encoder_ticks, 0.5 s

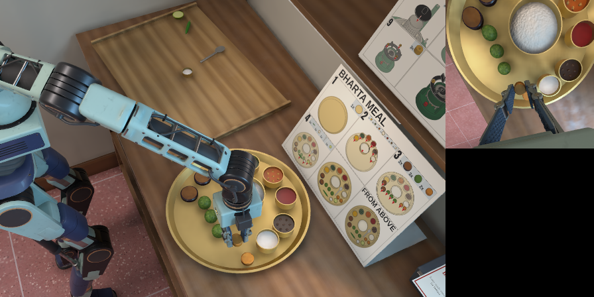R joints 65 66 29 59 -29 61 -122, 444 -501 61, 1 2 -100, 100 -9 1, 28. Torso joints 408. Base. Camera 181 -1020 1151, 25 56 -79, 91 -41 -1
2784,2799,2380,2721,1718,2747,663,28,408,0,0,2048

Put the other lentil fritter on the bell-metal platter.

2778,2841,2369,2702,1711,2720,659,27,408,0,0,2048
